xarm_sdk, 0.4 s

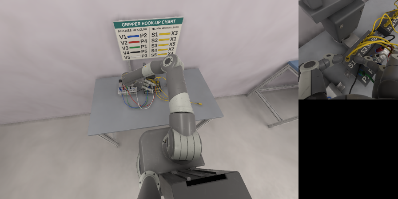R 719 82 917, 42 -54 -73, -76 -65 4, 31, tips 0 -27 158, 30 125 157, 0 27 159, -30 125 157. Base. Camera 8 147 1762, 51 -8 -86, -15 -99 0
arm.set_servo_cartesian([719.2, 82.1, 917.2, 176.8, -43.0, -47.0])
arm.set_gripper_position(172)
arm.move_thumb(0.0, -27.4, 158.4)
arm.move_index(30.3, 125.0, 156.7)
arm.move_middle(0.0, 26.7, 159.0)
arm.move_ring(-30.3, 124.9, 156.6)
base.move(0.0, 0.0, 0.0)

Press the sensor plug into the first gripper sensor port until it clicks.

arm.set_servo_cartesian([717.4, 83.6, 918.9, 176.9, -42.9, -46.9])
arm.set_gripper_position(167)
arm.move_thumb(0.0, -25.9, 157.7)
arm.move_index(30.3, 124.8, 157.0)
arm.move_middle(0.0, 27.5, 159.9)
arm.move_ring(-30.3, 125.1, 156.4)
base.move(-0.2, 0.0, 0.0)
